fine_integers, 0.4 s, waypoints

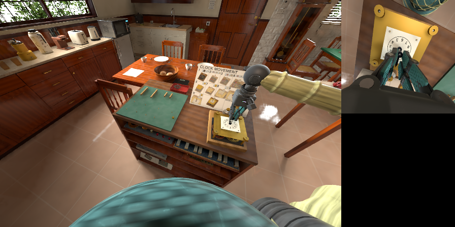R 519 -404 156, -1 0 -100, 39 92 0, 13. Base. Camera 130 -10 609, 70 -8 -71, -11 -99 0
51923,-40369,15602,-6256,-30699,-20,1313,0,0,0

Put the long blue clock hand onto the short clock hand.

51844,-40434,15154,-6269,-30722,-34,932,1,0,0
